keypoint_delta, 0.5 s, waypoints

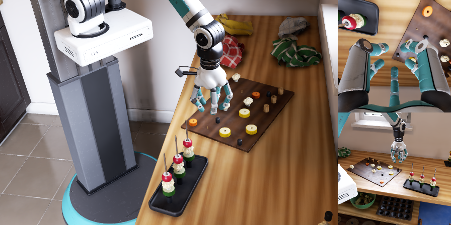R 70 793 1108, -1 100 0, 91 1 41, 49, tips 0 -33 147, 31 -10 147, 19 26 147, -19 26 147, -31 -10 147. Base. Camera 1797, -5 59 81, 100 8 0

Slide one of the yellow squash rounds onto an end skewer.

R550616556493500510509500490t500500500i500500500m500500500r500500500l500500500 B500500500
